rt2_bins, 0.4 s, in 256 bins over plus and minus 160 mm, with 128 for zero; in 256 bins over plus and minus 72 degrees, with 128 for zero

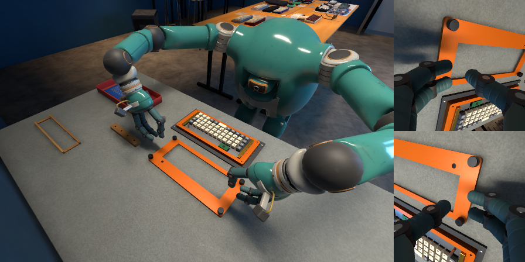R 636 -120 73, 0 49 -87, 22 -85 -48, 20, tips 0 -19 146, 12 18 146, -12 18 146. L 637 181 77, -2 -50 -87, 16 -86 49, 15, tips 0 16 144, 12 -16 146, -12 -16 146. Base. Camera 889 248 501, -56 -45 -69, -63 77 1

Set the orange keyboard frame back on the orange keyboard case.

0 130 130 114 142 140 113 215 128 128 128 128 128 128 128 128 128 132 132 114 112 119 117 214 128 128 128 128 128 128 128 128 128 128 128 128
